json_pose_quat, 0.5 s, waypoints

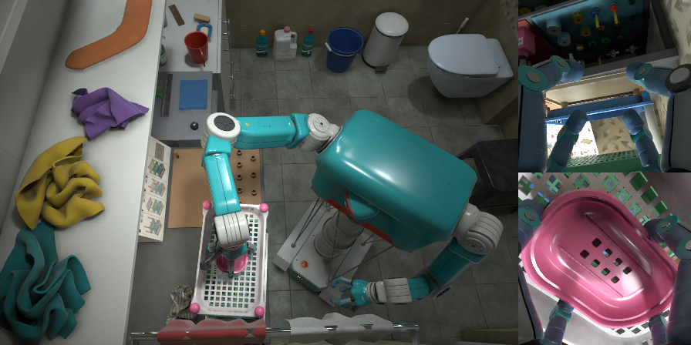R 482 -257 382, 5 -3 -100, -82 -57 -2, 118, tips 0 -66 123, 47 0 123, 0 66 123, -44 0 123. L 355 79 119, 37 -53 -76, 46 82 -34, 50, tips 0 32 123, 32 0 123, 0 -32 123, -32 0 123. Base. Camera 601 -96 1316, -35 -24 -91, -59 81 1
{"right": {"position": [0.482, -0.257, 0.382], "rotation": [0.002, 0.885, -0.464, 0.028], "gripper": 0.118, "thumb": [0.000, -0.066, 0.123], "index": [0.047, 0.000, 0.123], "middle": [0.000, 0.066, 0.123], "ring": [-0.044, 0.000, 0.123]}, "left": {"position": [0.355, 0.079, 0.119], "rotation": [0.250, 0.186, 0.920, -0.236], "gripper": 0.050, "thumb": [0.000, 0.032, 0.123], "index": [0.032, 0.000, 0.123], "middle": [0.000, -0.032, 0.123], "ring": [-0.032, 0.000, 0.123]}, "base": [0.000, 0.000, 0.000]}

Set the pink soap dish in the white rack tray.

{"right": {"position": [0.482, -0.257, 0.379], "gripper": 0.103, "thumb": [0.000, -0.045, 0.125], "index": [0.023, 0.000, 0.119], "middle": [-0.001, 0.043, 0.126], "ring": [-0.021, 0.000, 0.118]}, "left": {"position": [0.354, 0.079, 0.119], "rotation": [0.251, 0.186, 0.920, -0.236]}}
